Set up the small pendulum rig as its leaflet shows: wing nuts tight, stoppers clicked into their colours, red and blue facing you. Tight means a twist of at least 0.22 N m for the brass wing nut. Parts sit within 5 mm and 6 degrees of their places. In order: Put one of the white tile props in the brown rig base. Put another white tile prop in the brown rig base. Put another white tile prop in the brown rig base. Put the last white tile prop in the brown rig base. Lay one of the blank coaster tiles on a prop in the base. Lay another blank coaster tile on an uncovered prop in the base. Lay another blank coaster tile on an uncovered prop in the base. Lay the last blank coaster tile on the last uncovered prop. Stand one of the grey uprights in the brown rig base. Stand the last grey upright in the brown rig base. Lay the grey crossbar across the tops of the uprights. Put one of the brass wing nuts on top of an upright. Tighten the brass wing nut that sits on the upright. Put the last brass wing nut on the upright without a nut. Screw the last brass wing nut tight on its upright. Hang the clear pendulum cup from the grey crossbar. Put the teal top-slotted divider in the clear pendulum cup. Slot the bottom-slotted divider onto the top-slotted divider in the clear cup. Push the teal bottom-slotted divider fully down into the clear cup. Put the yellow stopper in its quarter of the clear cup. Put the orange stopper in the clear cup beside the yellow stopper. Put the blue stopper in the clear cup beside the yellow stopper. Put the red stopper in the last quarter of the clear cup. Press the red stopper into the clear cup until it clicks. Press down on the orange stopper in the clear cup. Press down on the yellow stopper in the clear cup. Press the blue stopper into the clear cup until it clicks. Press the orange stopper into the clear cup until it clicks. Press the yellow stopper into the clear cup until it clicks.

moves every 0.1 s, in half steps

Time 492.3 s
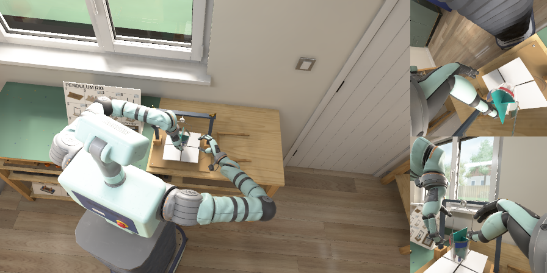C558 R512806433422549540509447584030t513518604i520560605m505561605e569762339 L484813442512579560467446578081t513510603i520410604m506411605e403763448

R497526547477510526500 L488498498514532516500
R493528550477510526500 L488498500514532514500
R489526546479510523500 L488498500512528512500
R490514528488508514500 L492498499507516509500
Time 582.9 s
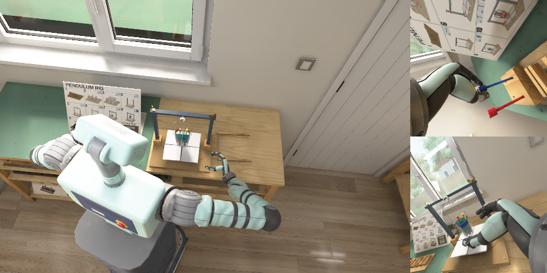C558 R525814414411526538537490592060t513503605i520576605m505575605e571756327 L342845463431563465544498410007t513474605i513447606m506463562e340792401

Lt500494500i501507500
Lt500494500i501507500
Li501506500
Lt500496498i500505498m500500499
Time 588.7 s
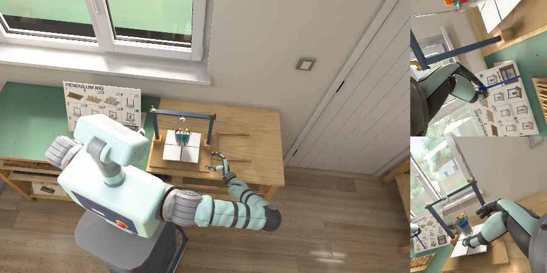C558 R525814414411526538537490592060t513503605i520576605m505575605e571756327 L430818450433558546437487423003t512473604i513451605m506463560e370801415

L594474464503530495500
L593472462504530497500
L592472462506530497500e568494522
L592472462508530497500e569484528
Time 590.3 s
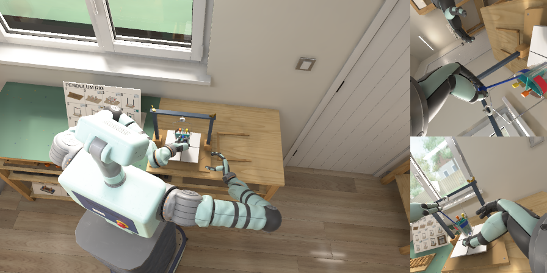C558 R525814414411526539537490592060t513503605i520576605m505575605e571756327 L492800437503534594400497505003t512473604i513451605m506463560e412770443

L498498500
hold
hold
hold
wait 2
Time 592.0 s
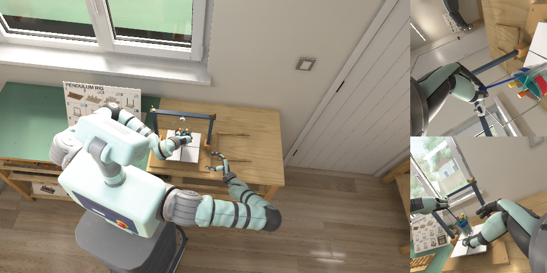C558 R526814414411526539537490592060t513503605i520576605m505575605e571756327 L494803446497546589400499497003t512473604i513451605m506463560e411767444

L502522528483502496500
L497526523483504496500
L495530521484506498500
L495534519486508500500
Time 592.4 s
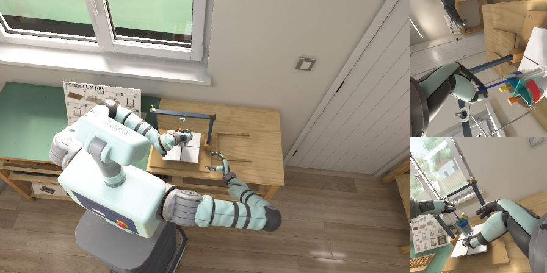C558 R525814414411526539537490592060t513503605i520576605m505575605e571756327 L494810451500557582400500500003t512473604i513451605m506463560e407765446

L494534517490510499500
L496532511492510499500e489490508
L494530511492508499500
L494524511492504499500
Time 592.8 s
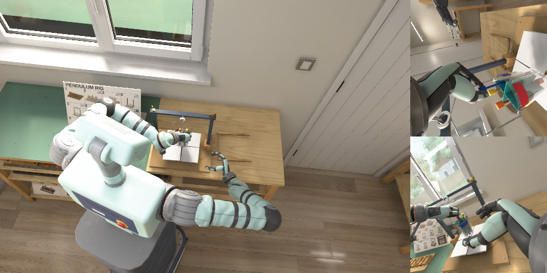C558 R526814414411526539537490592060t513503605i520576605m505575605e571756327 L494818454505562578400500506003t512473604i513451605m506463560e404763448

L494516511492498499500
L493508507
hold
hold
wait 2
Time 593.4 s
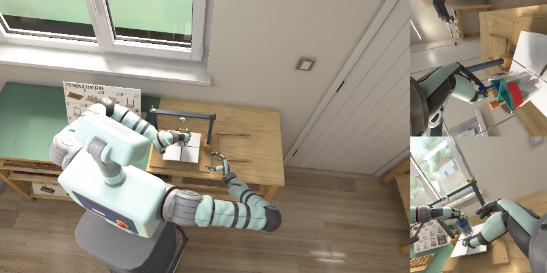C558 R525814414411526539537490592060t513503605i520576605m505575605e571756327 L493820455504564577400501505003t512473604i513451605m506463560e403764448

L498502498498500500500
L498506498
L498508498
L498508498
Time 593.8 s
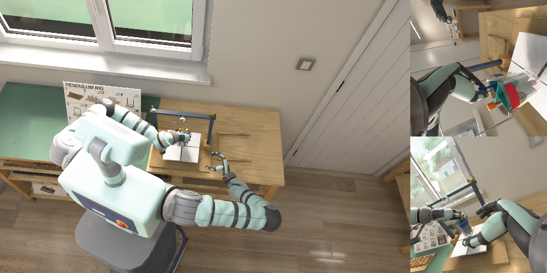C558 R525814414411526539537490592060t513503605i520576605m505575605e571756327 L493822455504565576400500505003t512473604i513451605m506463560e404765447

hold
hold
hold
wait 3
L496502501
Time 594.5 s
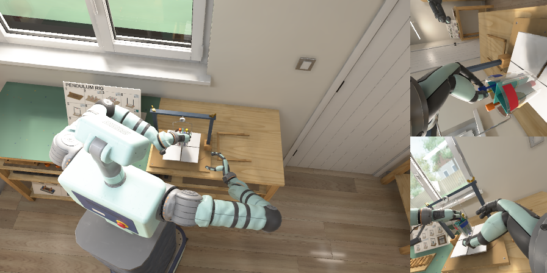C558 R525814414411526539537490592060t513503605i520576605m505575605e571756327 L493822455504565576400500505003t512473604i513451605m506463560e404765447

L496506501
L498504498
L498500498t501498500i500501500
Lt500499500
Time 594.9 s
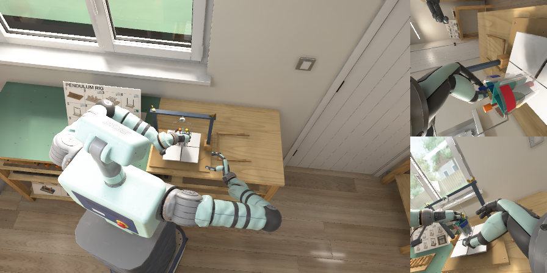C558 R525814414411526539537490592060t513503605i520576605m505575605e571756327 L493824455504565576400500505004t512473605i513450605m506463560e404766447

Lt500501500i500499500
hold
Lt500502500i500498500
Lt500503500i500497500
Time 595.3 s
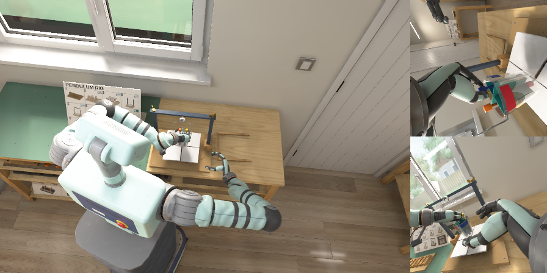C558 R525814414411526539537490592060t513503605i520576605m505575605e571756327 L493824455504565576400500505006t512475605i513449605m506463560e404766447

Lt500502500
Li499498500m500500501
Li500498500m500500502
hold
Li500499500
Lm499500501
hold
L497496496
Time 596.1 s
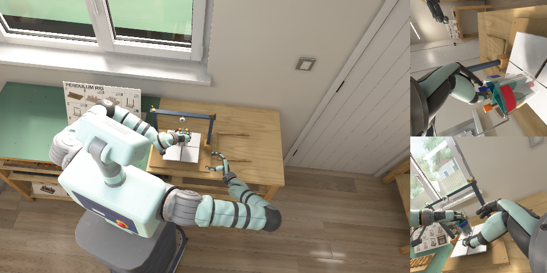C558 R525814414411526539537490592060t513503605i520576605m505575605e571756327 L493824455504565576400500505009t512476605i513446605m505463562e404766447

L494488487504500501500
L493482477508500501500
L496476472508502497500
L498472472505504495500t501502500i500497500e502496502
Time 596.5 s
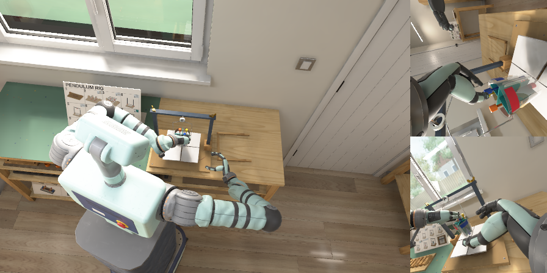C558 R525814414411526538537490592060t513503605i520576605m505575605e571756327 L493820450506561579400501506009t512476605i513446605m505463562e403767446

L495468468498500498500t501503500
L493464463490494503500i500497500
L477466465490482501500t500501500
L456474474495470497500
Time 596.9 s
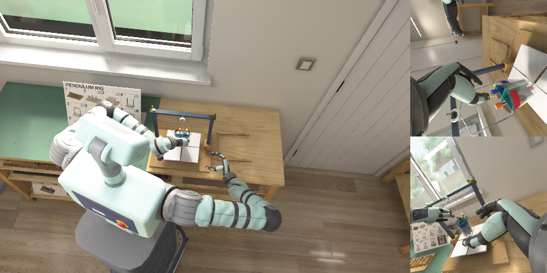C558 R526814414411526538537490592060t513503605i520576605m505575605e571756327 L489813443499565576400501497014t513479605i513443605m505463562e404768446

L441484484499464496500
L432492494502462498500e474552475
L426496503502462498500e466550473
L421500510502462498500e455552470
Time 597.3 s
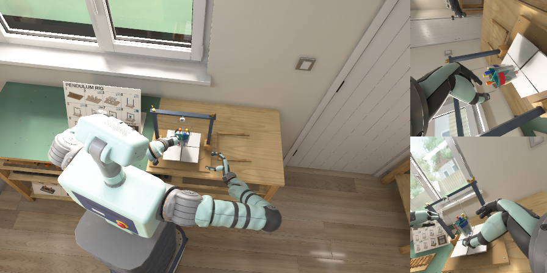C558 R525814414411526538537490592060t513503605i520576605m505575605e571756327 L474812442480566573405504471014t513479605i513442605m505463562e397779441

L414506517500460498500e449550467
L408510520500460498500e442548466
L404510522500462500500e436540465
L401510525500462502500e434534463
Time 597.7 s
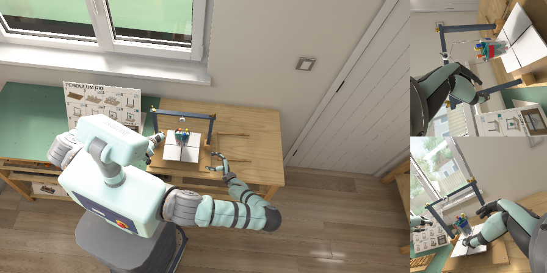C558 R525814414411526538537490592060t513503605i520576605m505575605e571756327 L454814447461567563417504445014t513479605i513442605m505463562e384788434

L399510525500462500500e432528463
L399512525500464500500e432522463
L399512525500464502500e434516463
L399512525500464502500e436508463
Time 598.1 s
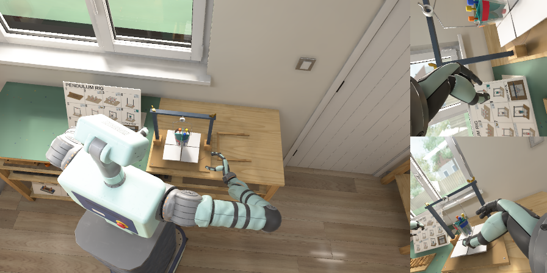C558 R525814414411526539537490592060t513503605i520576605m505575605e571756327 L431817452446568550434503425014t513479605i513442605m505463562e369792427

L398514523500464502500e436504463
L396514521498464502500e438500465
L396514521498464502500e440496466
L396514521500464502500e444494466
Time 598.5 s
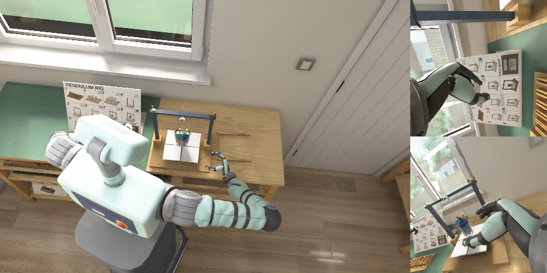C558 R525814414411526538537490592060t513503605i520576605m505575605e571756327 L409820456434568533456502410014t513479605i513442605m505463562e355792419

L397516517500464502500e448490465
L397516515498462502500e453488467
L397516513499462504500
L398518511501462504500
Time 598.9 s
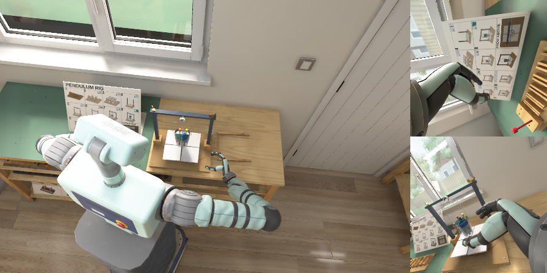C558 R525814414411526538537490592060t513503605i520576605m505575605e571756327 L387824459427567513483500401014t513479605i513442605m505463562e344789412

L404520508501462504500
L408522503501462504500e472492474
L411524501500464502500
L415526498500464502500
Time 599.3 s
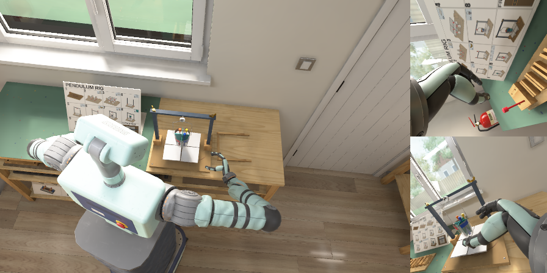C558 R525814414411526538537490592060t513503605i520576605m505575605e571756327 L367829459425566492511500401014t513479605i513442605m505463562e338787406

L420528493499462504500
L426528489499462504500
L433532486501464504500
L443532484501466504500e504514483
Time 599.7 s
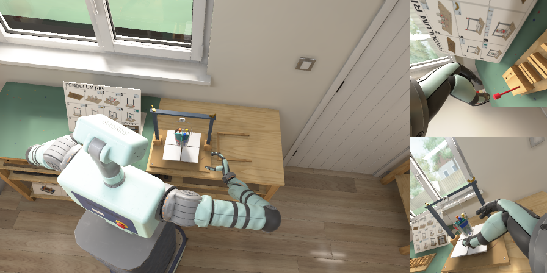C558 R525814414411526539537490592060t513503605i520576605m505575605e571756327 L352836456429564471538500408014t513479605i513442605m505463562e337790400

L466520487501480504500
hold
hold
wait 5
L500498500
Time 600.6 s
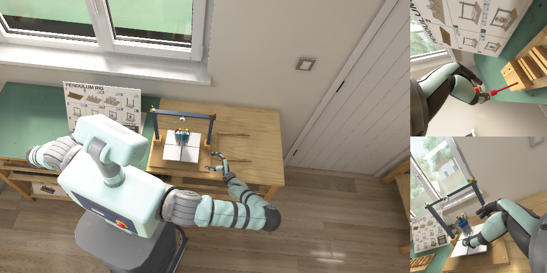C558 R525814414411526538537490592060t513503605i520576605m505575605e571756327 L349838455430563467543501410014t513479605i513442605m505463562e337791399

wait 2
L500498498
hold
L498500498
L489508494502498498500
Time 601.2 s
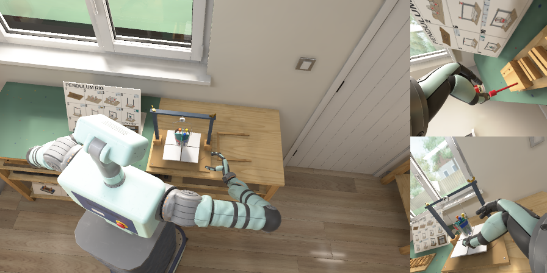C558 R525814414411526538537490592060t513503605i520576605m505575605e571756327 L349839455430563467543501410014t513479605i513442605m505463562e338791399

L480516487
L478516487
L480516489
L480516489
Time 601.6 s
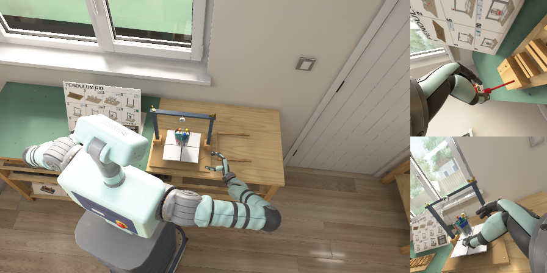C558 R525814414411526539537490592060t513503605i520576605m505575605e571756327 L345843453430564467544501410014t513479605i513442605m505463562e335789398

L482512490
L489506494
hold
hold
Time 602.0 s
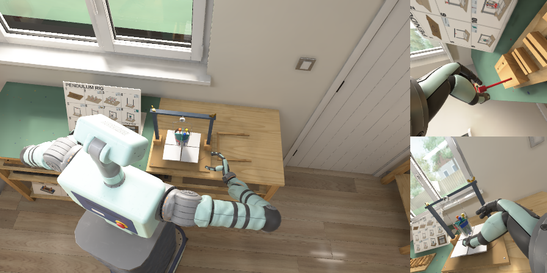C558 R525814414411526539537490592060t513503605i520576605m505575605e571756327 L343845451430564467544501410014t513479605i513442605m505463562e333787397

Lt500496500i500502500
Lt500494500i500504500
hold
Lt500495500i500504500
Lt500495500i500504500
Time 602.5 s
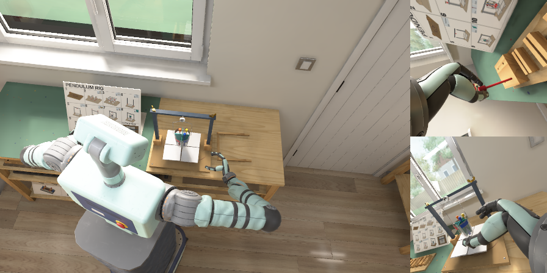C558 R525814414411526539537490592060t513503605i520576605m505575605e571756327 L343845451430564467544501410006t513473605i513446605m505463562e333787397

Lt500495500i500504500
hold
Lt500497499i500503499m500500499
Lm500500498
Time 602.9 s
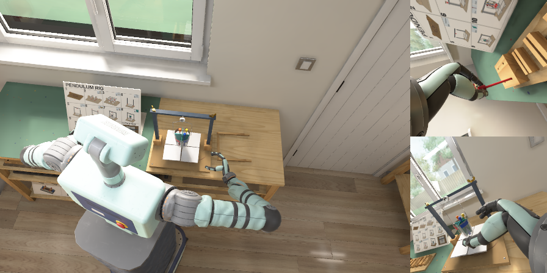C558 R525814414411526539537490592060t513503605i520576605m505575605e571756327 L343845451430564467544501410002t513471605i513448606m505463562e333787397

hold
Lm500500498
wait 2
L500476500
L502454500
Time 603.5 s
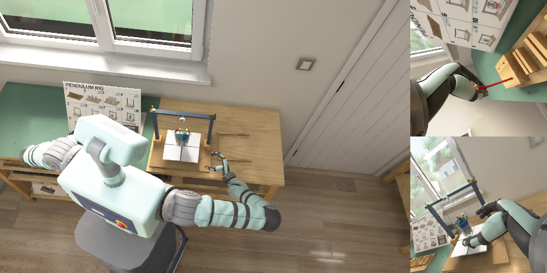C558 R525814414411526538537490592060t513503605i520576605m505575605e571756327 L343843451431564467544501410003t513471605i513448605m505463559e333787397

L508448501500506500500e491490495
L517452504500512500500e490486503
L531466508500522500500e492484513
L548480513502532500500
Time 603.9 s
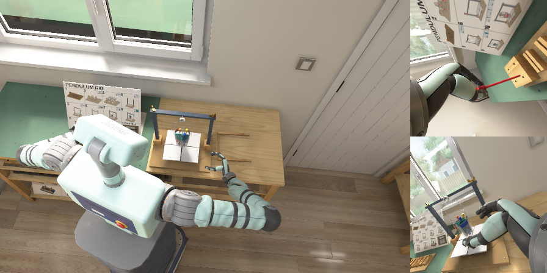C558 R525814414411526538537490592060t513503605i520576605m505575605e571756327 L347834453428564474535501406003t513471605i513448605m505463559e331784397

L563482513502536498500
L570478510502536498500
L578474509502536498500
L584472506504536497500e517500530
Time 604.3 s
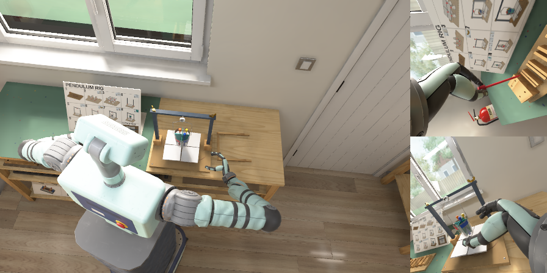C558 R525814414411526539537490592060t513503605i520576605m505575605e571756327 L362829456424565495508502400003t513471605i513448605m505463559e332783403

L591470503504536497500e523506531
L595468500504534497500e533516530
L597466498504532497500e539520531
L597464498504530497500e543522530
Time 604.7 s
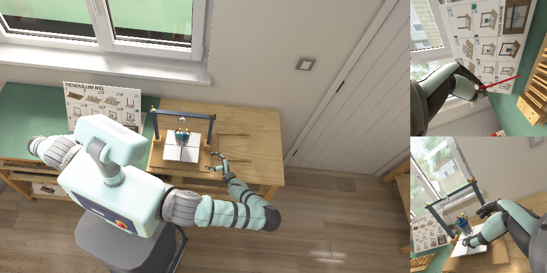C558 R525814414411526539537490592060t513503605i520576605m505575605e571756327 L383823458427566517482505402003t513471605i513448605m505463559e339786409

L596466496506530497500e549524529
L596466494506530499500e553522531
L594466492504528499500e557520532
L594466490504528497500e561518531
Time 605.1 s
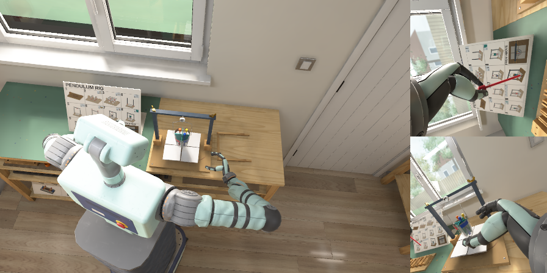C558 R525814414411526539537490592060t513503605i520576605m505575605e571756327 L405816458433565535460509409003t513471605i513448605m505463559e351792416

L595466488506528499500e563514533
L595468486506526499500e567510533
L593468486506526499500e569504532
L593468486506526499500e571500532
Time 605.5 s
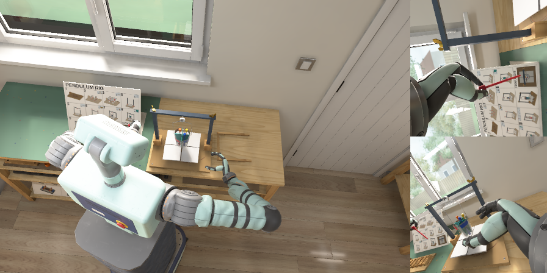C558 R525814414411526539537490592060t513503605i520576605m505575605e571756327 L427809456442563551443513419003t513471605i513448605m505463559e366794423

L593468484506526499500e573496532
L592468482506526499500e573490532
L592470480506526501500e573484530
L594470480506528501500e573478530
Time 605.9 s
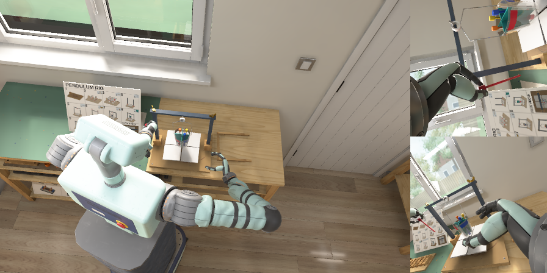C558 R525814414411526539537490592060t513503605i520576605m505575605e571756327 L449802453452560564428516432003t513471605i513448605m505463559e383793429

L592470478506528501500e571470530
L592472476506528501500e571464530
L591474474506528501500e571458528
L591476473508530501500e571452526
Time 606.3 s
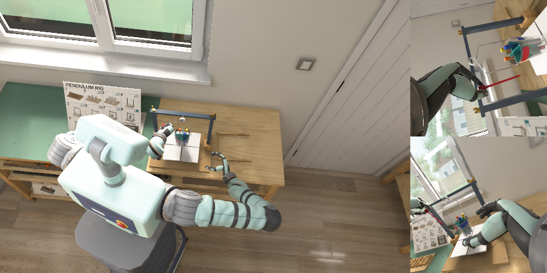C558 R525814414411526539537490592060t513503605i520576605m505575605e571756327 L470796448466555576415517450003t513471605i513448605m505463559e400786435

L590476469508532503500e569446526
L588478467509534505500e566442523
L580484466509534505500e559440520
L568488468509534507500
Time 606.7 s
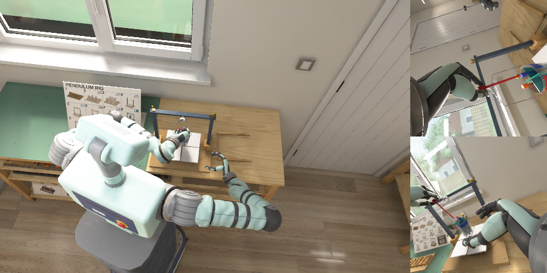C558 R526814414411526539537490592060t513503605i520576605m505575605e571756327 L491792441484548586405517473003t513471605i513448605m505463559e415774439

L554494470507536509500
L538500470507536509500
L517506475508534511500
L495512482508532513500e495450523
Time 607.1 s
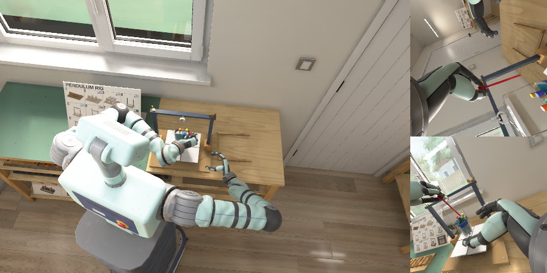C558 R526814414411526539537490592060t513503605i520576605m505575605e571756327 L501792435504541591400510500003t513471605i513448605m505463559e420764442

L471518492508532515500e476448530
L450524503509532517500e456452533
L427526515507528517500e438448535
L417524524507524517500e432446532
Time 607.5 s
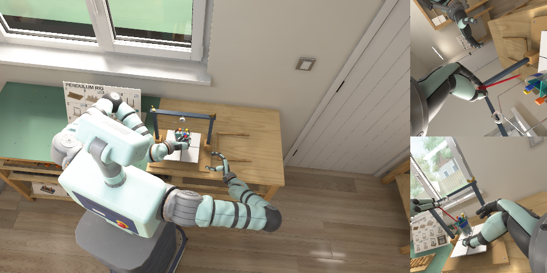C558 R526814414411526539537490592060t513503605i520576605m505575605e571756327 L492797436521536591403497523003t513471605i513448605m505463559e411753450

L444514516504514512500e453464521
L479504505
L496498501
hold
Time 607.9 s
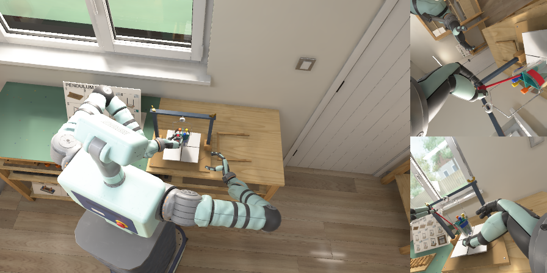C558 R525814414411526539537490592060t513503605i520576605m505575605e571756327 L485799438525535590405491529003t513471605i513448605m505463559e405748452

hold
hold
hold
hold
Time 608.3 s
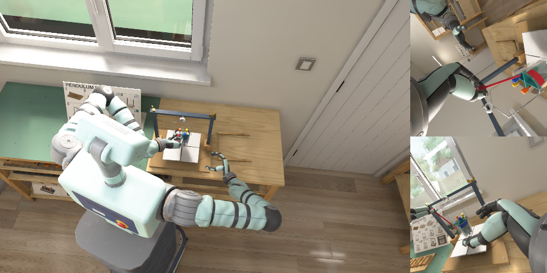C558 R526814414411526539537490592060t513503605i520576605m505575605e571756327 L485799438524535590405491529003t513471605i513448605m505463559e405748452

hold
hold
L496498499
hold
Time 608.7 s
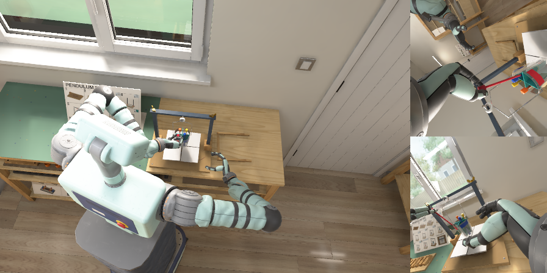C558 R526814414411526539537490592060t513503605i520576605m505575605e571756327 L485799438524535590405491529003t513471605i513448605m505463559e405748452

hold
hold
L502502514498492502500
L507508531494484503500
L507512537488486500500
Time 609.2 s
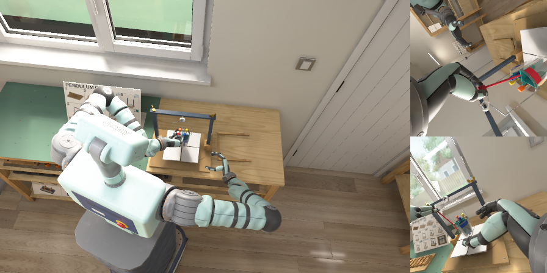C558 R525814414411526539537490592060t513503605i520576605m505575605e571756327 L485801441518537591403490523003t513471605i513448605m505463559e405749452

L503514536484492498500e492488503
L497516535481498497500e485480506
L494520531479502495500
L494522529479504495500
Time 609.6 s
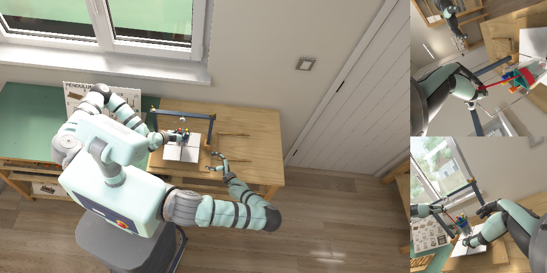C558 R526814414411526539537490592060t513503605i520576605m505575605e571756327 L486806449517549585402496521003t513471605i513448605m505463559e402746453

L494524527479504497500
L495528523480508499500
L496532517484512500500
L498530512490512501500
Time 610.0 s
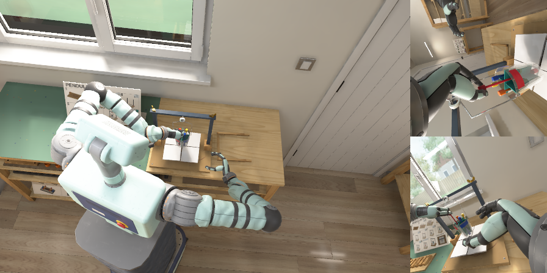C558 R525814414411526539537490592060t513503605i520576605m505575605e571756327 L486813454522561576404500527003t513471605i513448605m505463559e397746454

L497528510494510501500
L495526507496506501500e500508498
L492522501498500500500
L494510499
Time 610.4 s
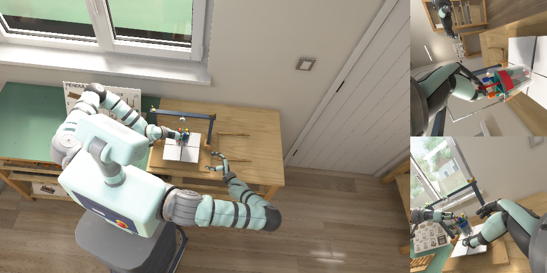C558 R525814414411526539537490592060t513503605i520576605m505575605e571756327 L485819456524563574405500531003t513471605i513448605m505463559e397748453

hold
hold
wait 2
L500500500
L500504500498500500500
